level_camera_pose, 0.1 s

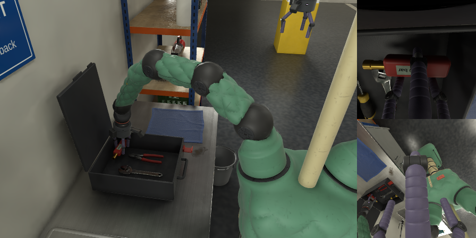R 476 329 1094, 0 100 0, 99 0 -16, 102. L -269 856 1008, -11 99 2, -28 -5 96, 51. Camera 927, 0 56 83, 100 0 0
R619582524500600500599500484102 L433714502489599502472495596051

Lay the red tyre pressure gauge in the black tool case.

L433723503488599503472494596041
